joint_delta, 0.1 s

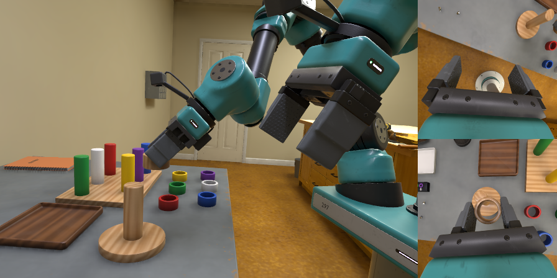R joints -24 42 114 -110 37 -57, 681 15 991, 70 -7 -71, -10 -99 0, 49. L joints -7 11 130 -55 19 -132, 549 255 1062, 48 -10 -87, -9 -99 6, 94. Camera 711 513 1099, -24 -96 -15, -97 24 6

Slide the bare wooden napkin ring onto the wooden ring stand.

R503531448515488468490 L500500500501500499500
